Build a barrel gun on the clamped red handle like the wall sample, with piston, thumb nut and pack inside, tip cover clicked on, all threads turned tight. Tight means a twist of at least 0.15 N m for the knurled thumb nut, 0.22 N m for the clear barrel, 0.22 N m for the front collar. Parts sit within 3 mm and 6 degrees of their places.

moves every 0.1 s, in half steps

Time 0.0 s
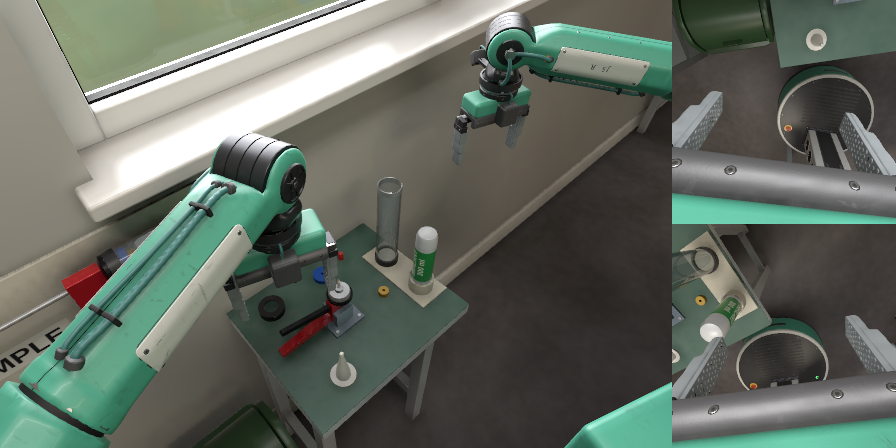C546 R564636424500600500593500537110e652593398 L477625333500600499593500538110e437585251

R503498499 L503498499
B503496505
B512487518
B524476535
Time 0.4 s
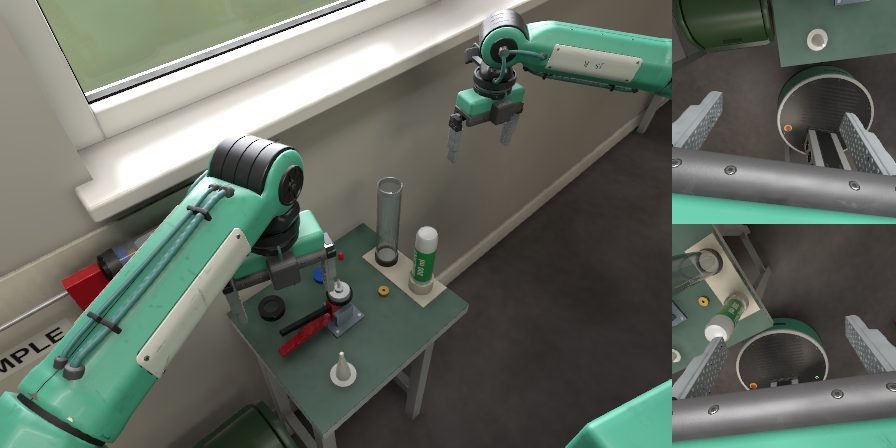C546 R560635426500600500591500541110e651593402 L476625333500600500591500541110e439584251

R504504505 B533467548
B536463553
B534465550
B527472540
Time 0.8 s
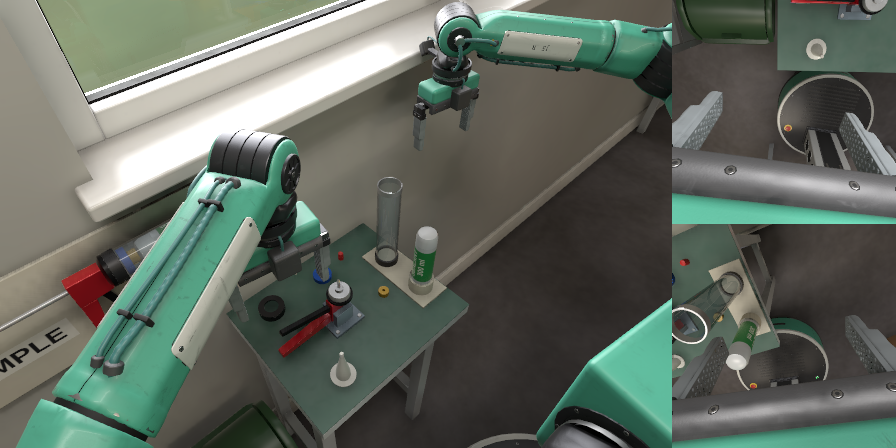C546 R544636440501600499584500554110e637593428 L475625335500600499584501554110e450584247

B516483524
hold
hold
hold
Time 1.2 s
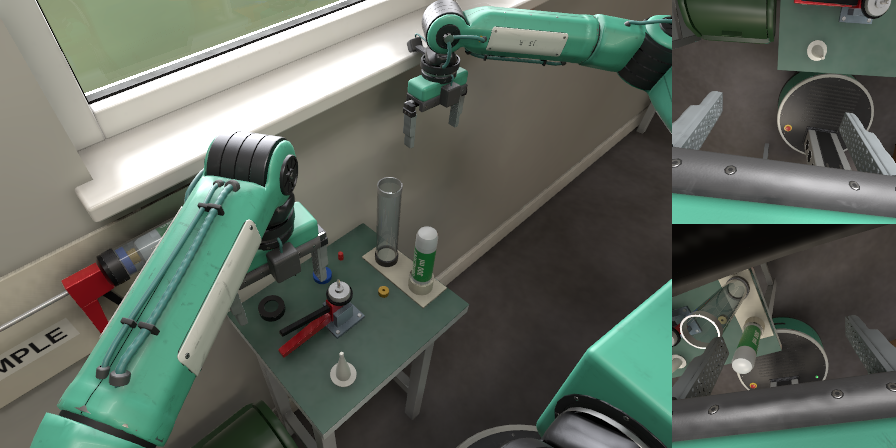C546 R541635441501600500583500556110e633593435 L475625334500600499583500556110e453585246

hold
L501500504
hold
hold
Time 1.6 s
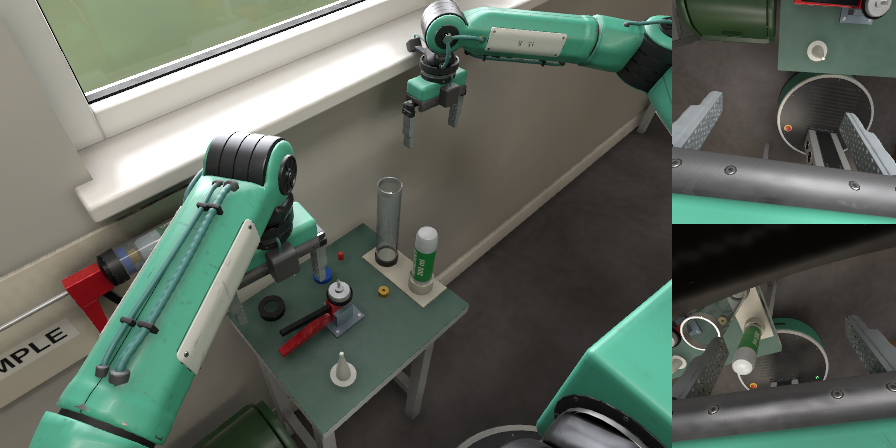C546 R541636441501600500583500556110e633593434 L474625335500600499583500556110e453585246

hold
hold
hold
L506522520500500500460
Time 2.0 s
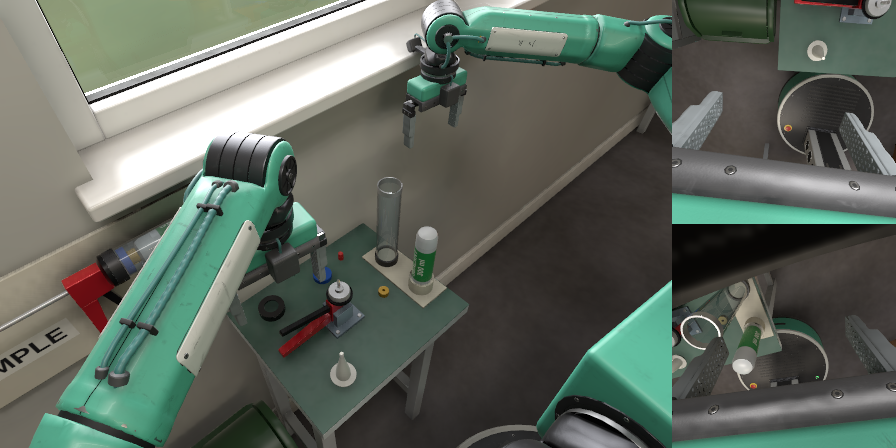C546 R541636441501600500583500556110e633593434 L474626335500600499583500556107e453585246

L509546542500498500460
L511566561500496500467
L511574569e493490571
L514580572501496501500e494492578
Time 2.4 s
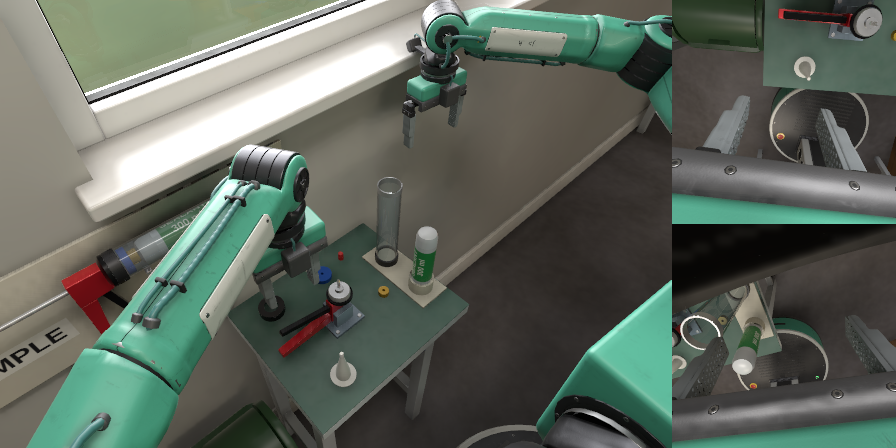C546 R541636441501600500583500556110e633593434 L476641348500600499582500558063e451583257

L514580572e496498582
L513580571503496500500e497506586
L511578572
L513580573501496499500
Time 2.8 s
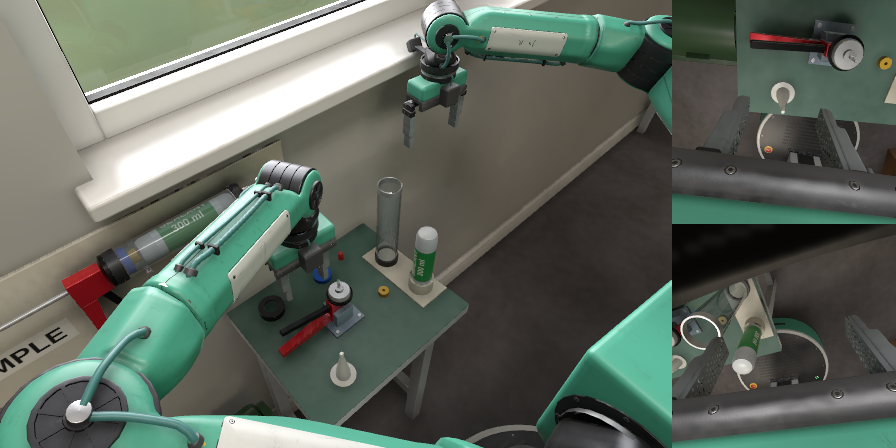C546 R541636441501600500583500556110e633593434 L478658363500600499580500560063e450584274

L513580573
L513580573501496501500e509522592
L513578571e513524590
L512574568501496501500e514530586
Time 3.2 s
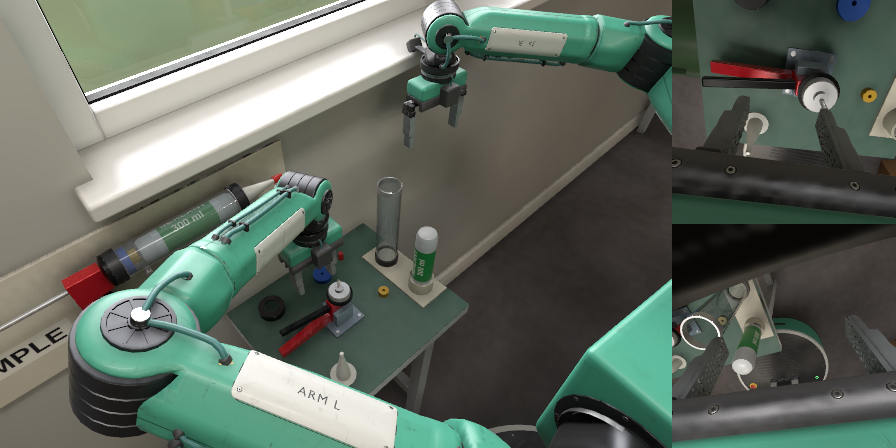C546 R541636441501600500583500556110e633593434 L480675379500600499579500562063e452589294

L511572566e516536582
L511574569503496500500e518544582
L511578569503496500500e523550583
L510578571e527554582
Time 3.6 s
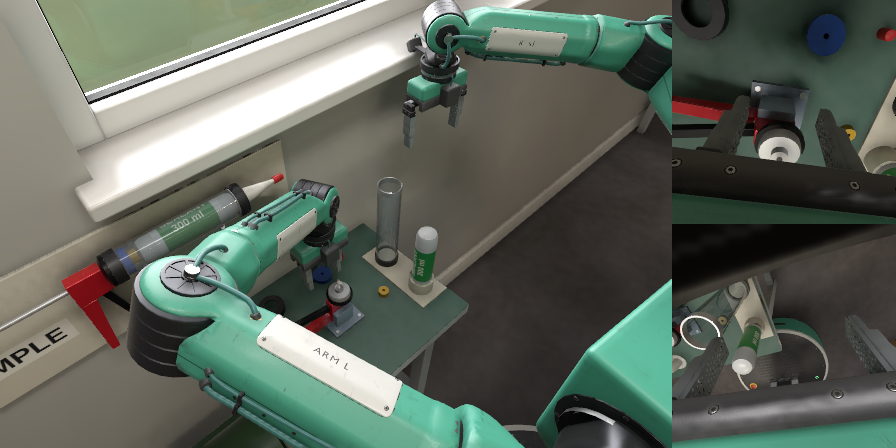C546 R541636441501600500583500556110e633593434 L482692393500600499577500564063e455597311

L511576569501498501500e530554576
L511564558501496501500e528550563
L508546541e523540548
L505522521
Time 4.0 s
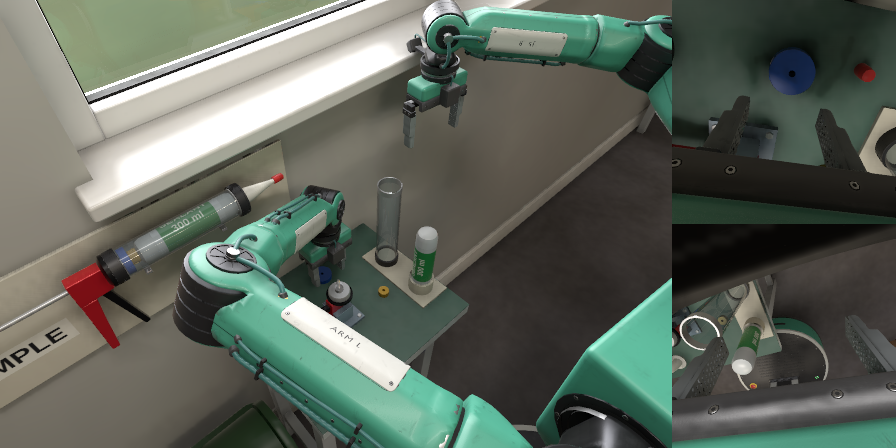C546 R541636441501600500583500556110e633593434 L484705404500600499576501565063e461607324

L502504507
hold
hold
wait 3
L500496497
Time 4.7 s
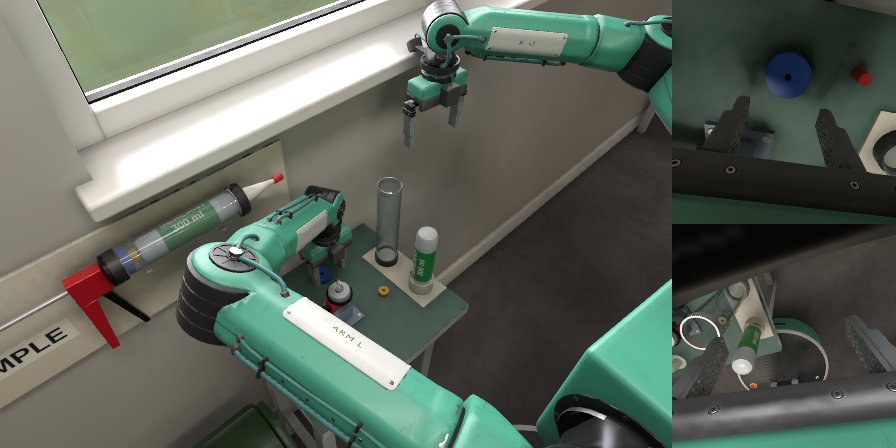C546 R541636441501600500583500556110e633593434 L484705405500600500576500565063e461607325

hold
hold
L501498499
hold
L497508506
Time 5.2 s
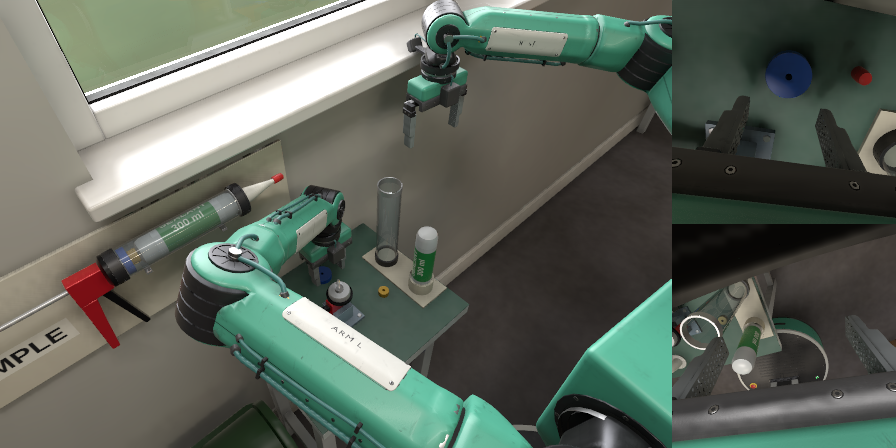C546 R541636441501600500583500556110e633593434 L484705405500600500576500565063e461607325

L488524516
L482534522
L482534522
L489524514
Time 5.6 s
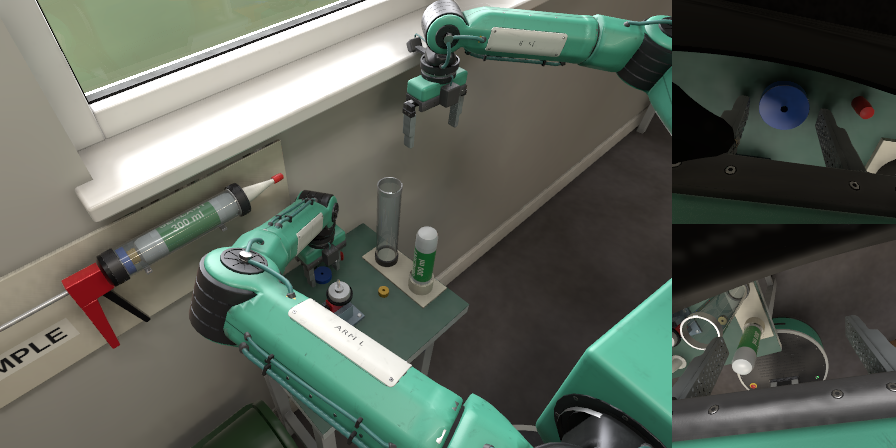C546 R541636441501600500583500556110e633593434 L480712409500600499576500565063e463613328

hold
hold
hold
hold
L501498499500500500476
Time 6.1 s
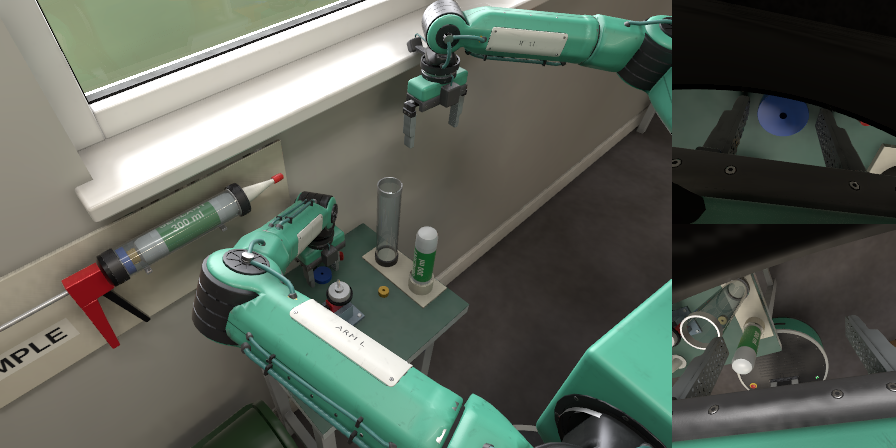C546 R541636441501600500583500556110e633593434 L480712410500600500576500565063e463614328

hold
L501498499
hold
hold
L500498497500500500492
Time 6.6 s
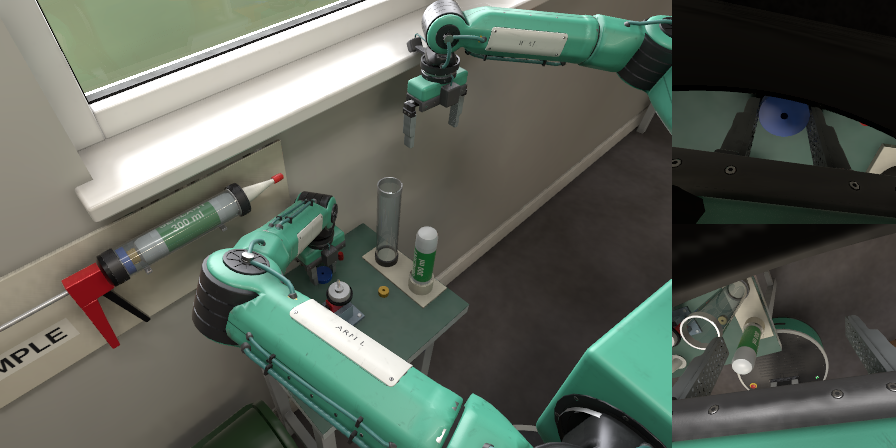C546 R541636441501600500583500556110e633593434 L480712410500600500576500565044e463614328

L500486497
L503466494e499482496
L508442483e493458482
L515424464
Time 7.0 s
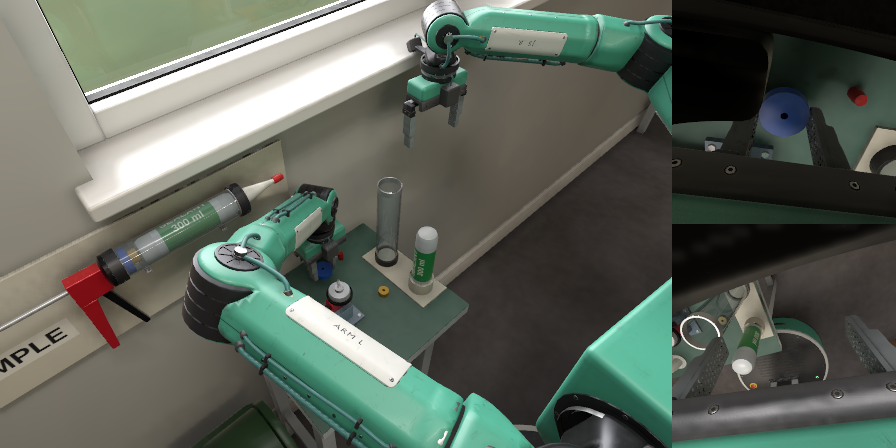C546 R541636441501600499583500556110e633593434 L481704407500600500576500565044e462609326

L519414452
L522412449
L522412449e487446456
L523412447499498499500e489444454
